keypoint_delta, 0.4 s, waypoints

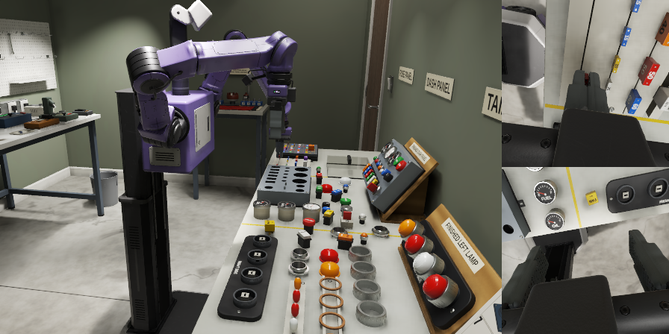R 75 217 1075, 0 100 0, -17 0 -99, 94. L 132 460 1720, 0 100 0, 99 0 -17, 4. Base. Camera 520, 0 29 96, 100 -1 0

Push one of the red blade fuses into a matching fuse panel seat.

R500500501501500500501499500 L563486648495499501503499499 B500500500
